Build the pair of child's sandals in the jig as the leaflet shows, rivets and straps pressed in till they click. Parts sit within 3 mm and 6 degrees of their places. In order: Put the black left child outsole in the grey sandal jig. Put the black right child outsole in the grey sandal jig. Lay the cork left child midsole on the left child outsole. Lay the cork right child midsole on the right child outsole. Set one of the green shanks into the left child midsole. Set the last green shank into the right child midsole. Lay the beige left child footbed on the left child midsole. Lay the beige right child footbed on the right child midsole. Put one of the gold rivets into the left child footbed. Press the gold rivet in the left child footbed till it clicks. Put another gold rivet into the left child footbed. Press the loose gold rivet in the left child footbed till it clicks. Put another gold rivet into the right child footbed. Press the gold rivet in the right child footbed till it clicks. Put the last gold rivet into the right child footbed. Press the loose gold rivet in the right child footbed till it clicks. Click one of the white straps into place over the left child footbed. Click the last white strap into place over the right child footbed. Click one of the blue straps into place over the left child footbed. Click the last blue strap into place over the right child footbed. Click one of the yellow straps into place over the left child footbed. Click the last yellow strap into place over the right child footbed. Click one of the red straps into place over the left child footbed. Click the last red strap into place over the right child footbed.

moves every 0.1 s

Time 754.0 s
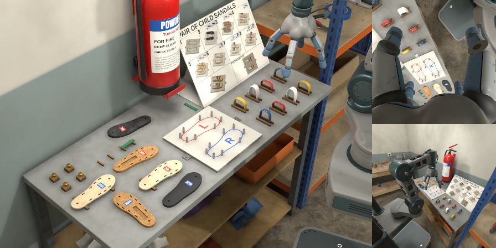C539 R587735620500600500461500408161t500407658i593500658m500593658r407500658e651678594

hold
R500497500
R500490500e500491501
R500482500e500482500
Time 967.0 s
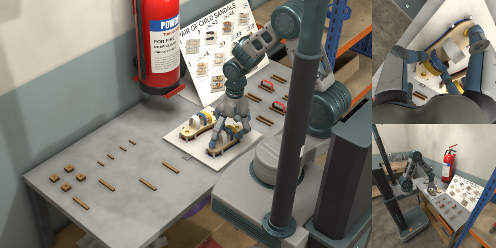C539 R539799607498600502427497569044t500469655i597500656m500532656r403500656e572676578

R500495500
hold
hold
R500499500
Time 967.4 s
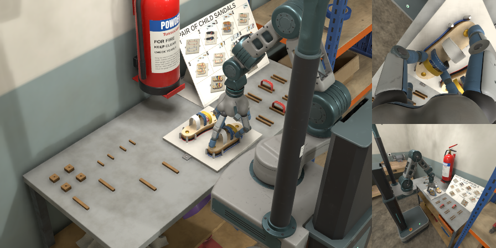C539 R539798607498600502427497568044t500469655i597500656m500532656r403500656e573675577

hold
R500501500501500500500
R500503500501499500500t500524489m500461478
Rt500509497m500486495
Rt500499500m500501500
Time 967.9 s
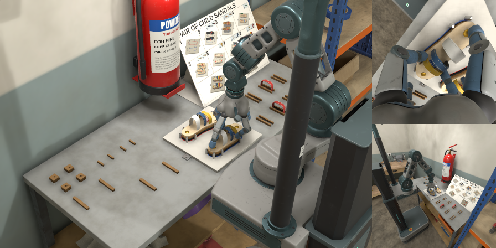C539 R539799607498600503427497568045t500469655i597500656m500532657r403500656e572675577

Rt500497500m500503500
hold
hold
R500498500t500498500m500503500
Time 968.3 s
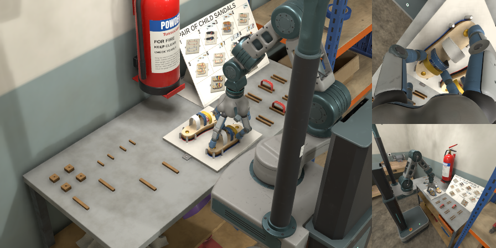C539 R539799607498600503427497568051t500466655i597500656m500535657r403500656e572675577

R501490500
R501480500t500497500i509500495m500504500r491500495
R502476501t500496501i517500490m500503500r483500490
R503477503t500496502i521500487m500503501r482500489
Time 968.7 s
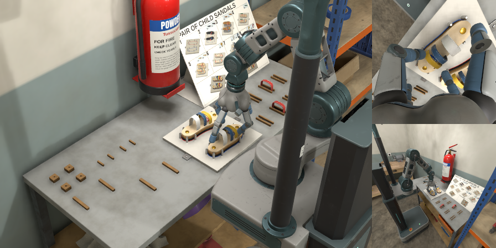C539 R539793607498600503427496568057t500463655i601500654m500539657r399500654e577672574

R507481507t500497502i517500488r486500491
R513484512499500501500t500498501i511500491r490500493
R524488522498500501500i507500494m500501500r492500493
R534492532497500502500r494500495
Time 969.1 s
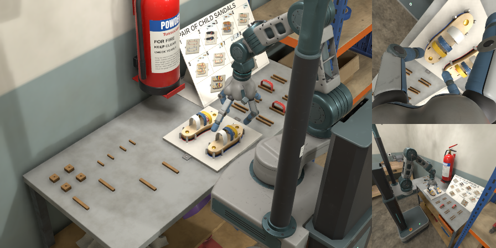C539 R545784612497600502427496568063t500459657i622500640m500541658r380500642e583670572

R540497538496500502500e517507514
R542500539496500502500r498500498e515510519
R543503538497501502500e515511522
R542505539497501502500e515512525
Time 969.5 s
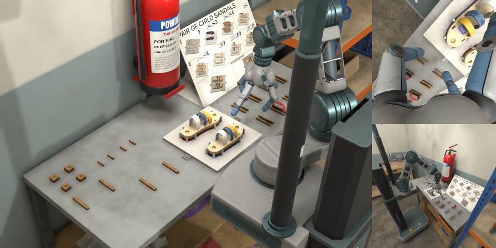C539 R563784628493600496427498568064t500459657i624500638m500541657r376500639e590674580

R542508539497500501500e514515529
R541510538497500501500e515518530
R539511537498500502500
R536513533498501502500
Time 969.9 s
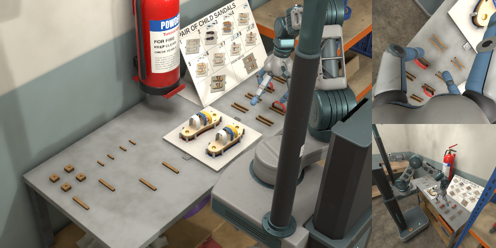C539 R581788644490599490427499568064t500459657i624500638m500541657r376500638e597682593

R523516522
R510517511500500500500
R502510503
R501504501
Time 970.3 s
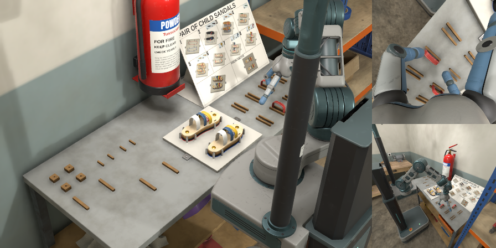C539 R588794650489599489427499568064t500459657i624500638m500541657r376500638e600687600

R500500500
hold
hold
hold
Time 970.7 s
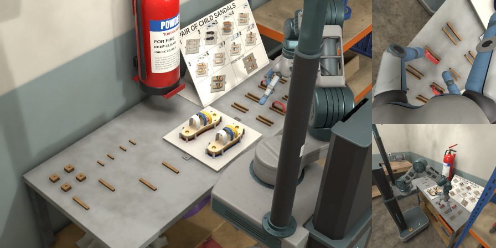C539 R588794651489599489427499568064t500459657i624500638m500541657r376500638e600687600

R500509500
R500517499499500499500
R500520499
R499518500
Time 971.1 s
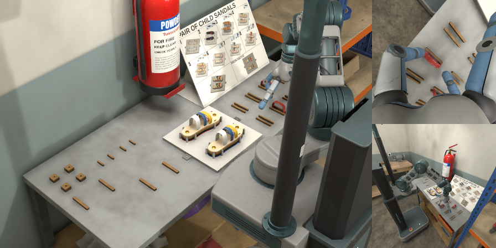C539 R588800650490599488427500568064t500459657i624500638m500541657r376500638e599690603

R499515500
R500512500
R500507500
hold
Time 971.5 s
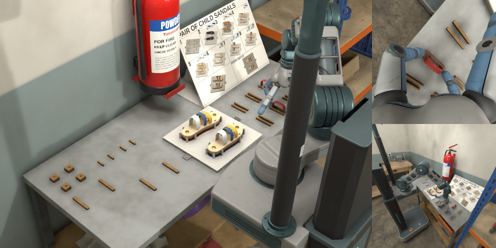C539 R588805650490599488427500568064t500459657i624500638m500541657r376500638e599692605

hold
Rt500505500m500495500
hold
Rt500505500m500495500
Rt500505500m500495500
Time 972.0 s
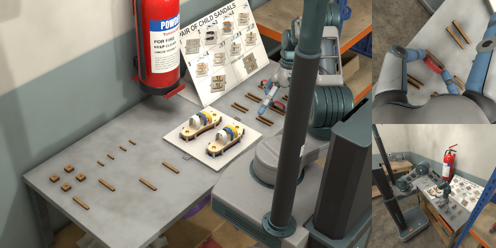C539 R588805650490599488427500568056t500463657i624500638m500538657r376500638e599692605

Rt500505500m500495500
Rt500505500m500495500
Rt500501500m500499500
Rt500503499i498500502m500494498r502500501
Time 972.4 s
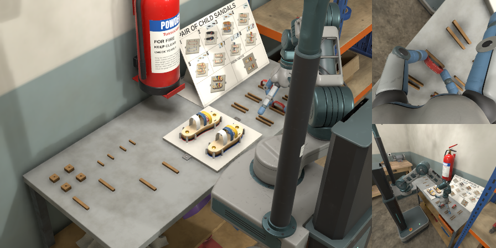C539 R588805650490599488427500568049t500467658i624500638m500535658r376500638e599692605

R500499500t500503498i495500505m500493497r505500504
R500491500t500505498i493500506m500492497r507500506
R498482499m500493498r507500505
R488479496i496500504r507500505
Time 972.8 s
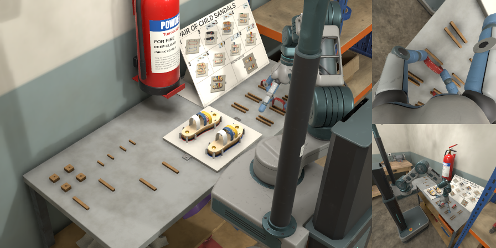C539 R587800650490599489427500568047t500467657i617500644m500533657r384500644e599690603

R475480492i495500503r507500505
R461483488i496500503e483488488
R452485485r504500503e480490487
R448488483i495500503r505500503
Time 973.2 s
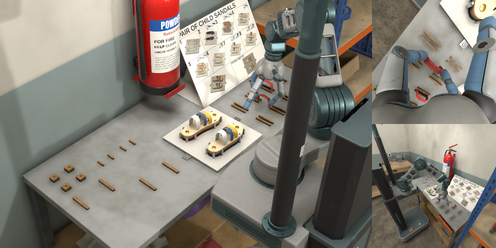C539 R569793645490599489427500568047t500468657i613500647m500534657r389500649e592685598

R447491483
R447494483
R447496483i497500502
R447498483
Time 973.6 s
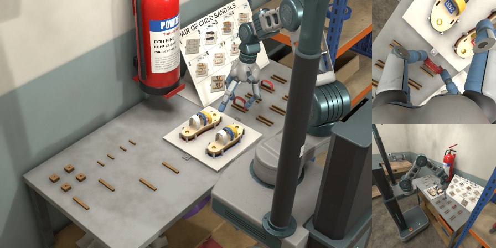C539 R550790639490599489427501568047t500468657i609500650m500534657r393500650e581681596

R446500483
R448502483
R453504484e475505500
R467508489
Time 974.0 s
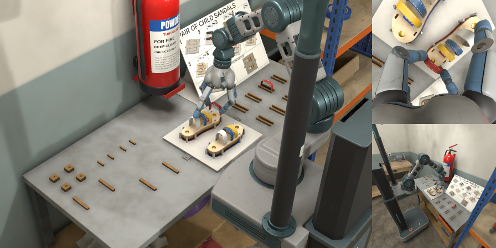C539 R525792631490599489427501568047t500468657i607500651m500534657r393500650e569682596

R482510495
R493507498
hold
hold
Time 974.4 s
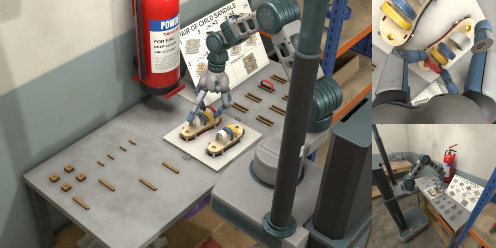C539 R522794630490599489427500568047t500468657i607500651m500534657r393500650e565683597

hold
R501505500501501502500
R501509500502501503500
R501510500
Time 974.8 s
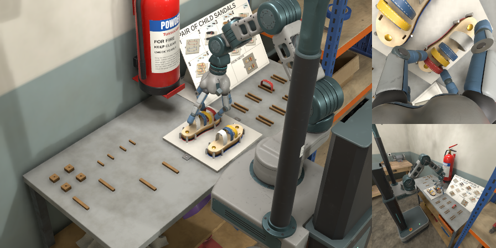C539 R523797630487599490428497569047t500468657i607500651m500534657r393500650e566684597

R500509500
hold
R500502500
hold
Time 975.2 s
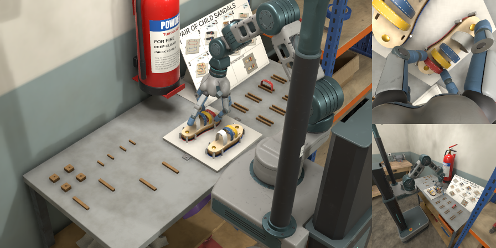C539 R523799630487599490428497569047t500468657i607500651m500534657r393500650e566685597

R500500500
Rt500507498i501500499m500488496r499500500
R500500500t500518493i502500499m500472488r498500499
R500501500t500529485i499500500m500457474r500500501
Rt500534481i495500503m500451466r505500503
R500502500
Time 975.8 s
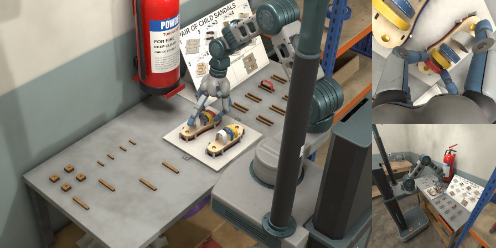C539 R523799630487599490428497569043t500470656i607500651m500532657r392500651e565685597

R500506500t500532483i493500504m500451466r503500502
R500510500r504500502
R499514500r504500502
R499517500t500532482i493500504r502500501
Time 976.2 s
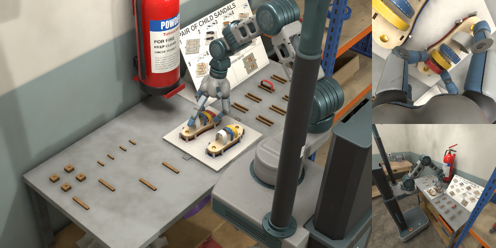C539 R522800630486599490427497569043t500470656i606500652m500532657r398500654e565685598

R500518500r503500501
R500515500
R500509500
R501503500i493500504m500452467r502500501
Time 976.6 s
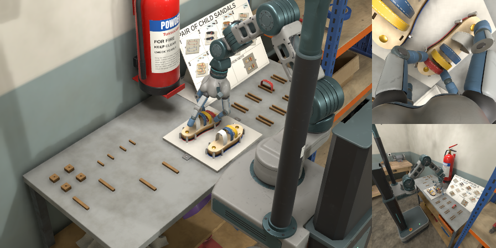C539 R522800630486598490427497569043t500470655i606500651m500532657r401500655e565685599

R501499500
R501496500
R501496501
R500497501
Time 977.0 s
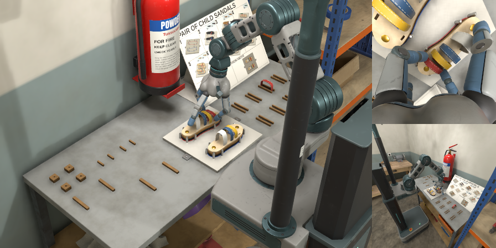C539 R523799630487599490427497569043t500470655i605500652m500532657r402500656e566685598

hold
hold
R500500501
R500500501501500500500t500525488i496500502m500461478
Rt500509497i499500501m500486495
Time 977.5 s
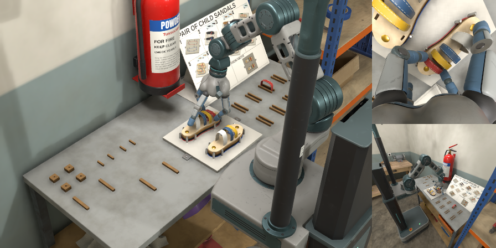C539 R523799630487599490427497569043t500470655i605500652m500532657r402500656e565684598

Rt500499500i499500500m500501500
Rt500497500i499500500m500503500
Rt500496500m500504500
Ri499500501
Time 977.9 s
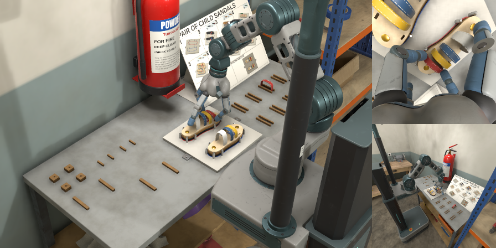C539 R523799630487599491428497569050t500466656i605500652m500535657r402500656e565684597

R500500500t500499500i499500501
hold
R500499500t500498500i503500499m500503500r495500498
R501491500t500496501i506500496m500504500r485500492
R503483502t500495501i514500490r483500490
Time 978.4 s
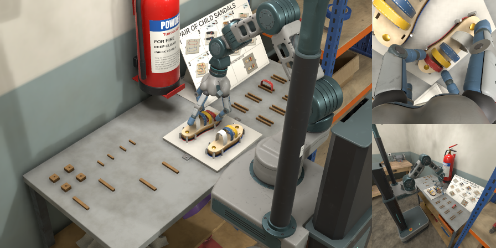C539 R523797630487599491427497569057t500463656i609500651m500539658r397500654e566684597

R511481510t500496501i513500490r487500491
R520485519i510500492r492500494
R530488529499500499500i506500495r494500495e518503507
R537490536i504500496r494500495e520506511
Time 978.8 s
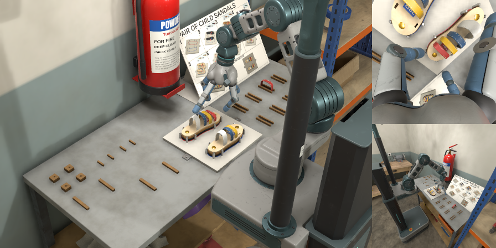C539 R531790638487599491427497569063t500460657i621500641m500541658r383500645e572682597

R540492539r494500495e520507514
R540493539t500499501r495500495e518509517
R540495539
R541498539500500499500
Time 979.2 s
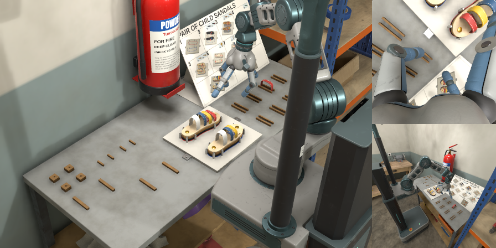C539 R548787654488599490427498569064t500459658i624500639m500541658r377500639e580686604

R540500540
R540501540500500499500r499500499
R541503539
R540505539500500499500e515526525
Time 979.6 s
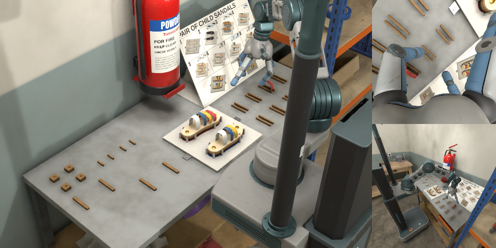C539 R566787671488599489427499568064t500458658i624500639m500541658r376500638e587693614

R538507538
R535509534
R523513523
R511515511
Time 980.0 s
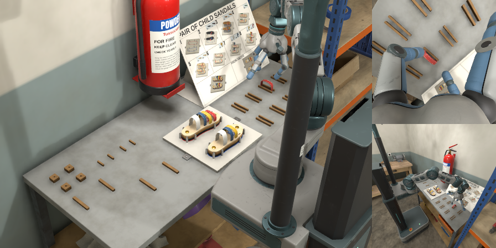C539 R581791685489599488427500568064t500458658i624500639m500541658r376500638e592705624

R503510504
hold
hold
R499500499
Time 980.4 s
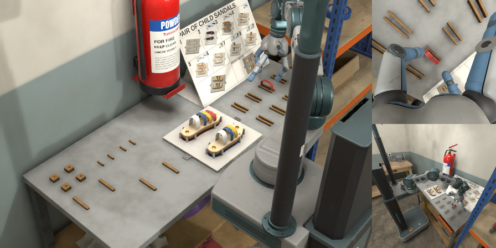C539 R582794686489599489427499568064t500458658i624500639m500541658r376500638e592707625

R499502499
R499509500
R499516500500501499500
R499519500
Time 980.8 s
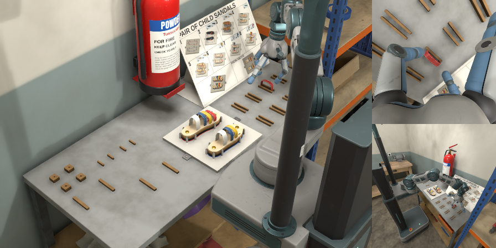C539 R581798686489599489428500569064t500458658i624500638m500541658r376500638e591708626

R499518499
R499516499
R500513500t500506500m500495500
R500507500
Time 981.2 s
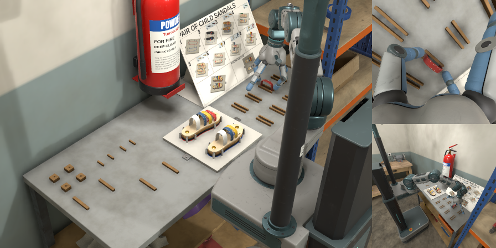C539 R581804685490599489428500569063t500459658i624500638m500541658r376500638e591711627

Rt500506500m500495500
Rt500506500m500495500
Rt500506500m500495500
Rt500506500m500495500
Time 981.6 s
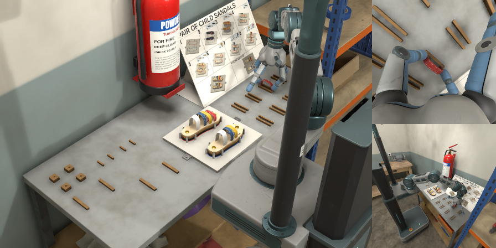C539 R581805685490599489428500569050t500467658i624500638m500535658r376500638e591711627

Rt500503499m500496499
Rt500504497i497500502m500492497r503500503
R500499500i495500505r506500505
R500491500t500506498i493500506m500491497r507500506
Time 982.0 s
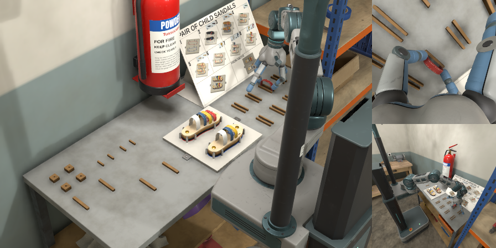C539 R581804685490599489428500569047t500468657i620500641m500534658r380500642e591711627

R499481498i493500505r506500505
R494478487i494500505r507500505e502483487
R487480475i494500504r506500504
R481482462i494500504r505500503
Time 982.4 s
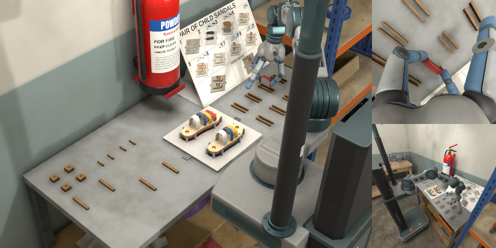C539 R578797680490599490428500569047t500468658i614500647m500534658r387500647e591704621

R475485454i497500502r506500504
R473488450i496500502
R474490449
R474492448
